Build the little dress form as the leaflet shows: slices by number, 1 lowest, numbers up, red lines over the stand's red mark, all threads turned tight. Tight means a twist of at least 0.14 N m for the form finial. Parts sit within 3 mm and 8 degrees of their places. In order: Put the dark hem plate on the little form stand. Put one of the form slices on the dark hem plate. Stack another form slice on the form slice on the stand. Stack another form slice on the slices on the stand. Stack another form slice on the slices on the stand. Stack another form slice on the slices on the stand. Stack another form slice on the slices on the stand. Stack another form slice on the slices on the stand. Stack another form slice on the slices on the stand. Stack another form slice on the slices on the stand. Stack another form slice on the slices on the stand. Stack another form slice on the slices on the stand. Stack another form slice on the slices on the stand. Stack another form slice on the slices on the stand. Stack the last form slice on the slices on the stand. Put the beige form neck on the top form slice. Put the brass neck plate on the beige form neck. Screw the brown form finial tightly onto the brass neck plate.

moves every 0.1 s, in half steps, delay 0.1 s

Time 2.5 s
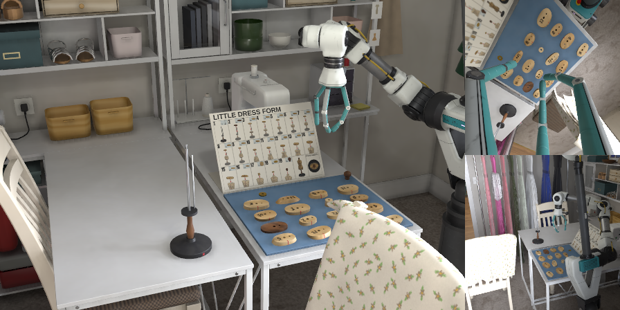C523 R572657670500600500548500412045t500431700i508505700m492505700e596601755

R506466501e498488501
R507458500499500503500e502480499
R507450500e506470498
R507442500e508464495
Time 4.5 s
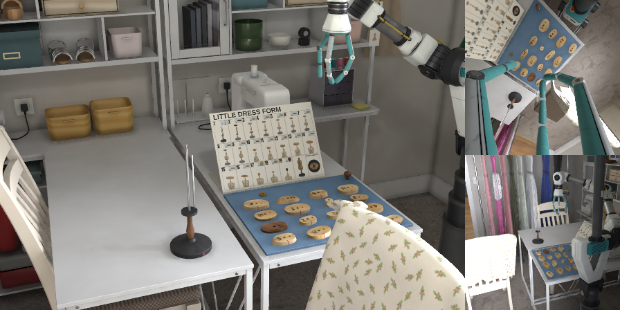C523 R573616670499600500548500412045t500431700i508505700m492505700e603568751

R503442498e504452495
R502444499e502452496
R502442499e502452496
R502444499e501454497
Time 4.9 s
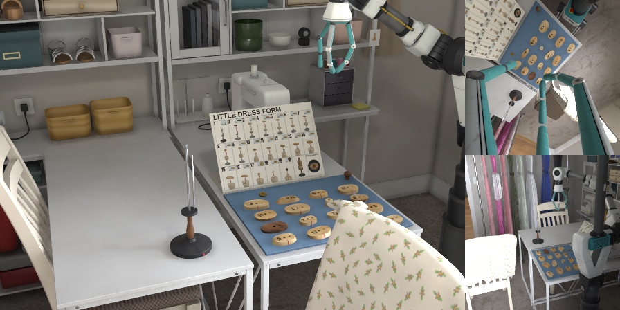C523 R573608670499600500548500412045t500431700i508505700m492505700e604560750

R503446498e499454496
R503444498e499454496
R503446498e499454498
R503446501e499454498
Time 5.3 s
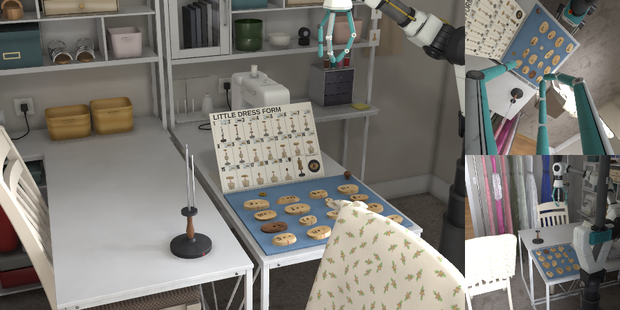C523 R573599670500600500548500412045t500431700i508505700m492505700e604552750

R503450501e499456498
R502452499e498458497
R503450498500500500500e498460497
R503450498e495460496
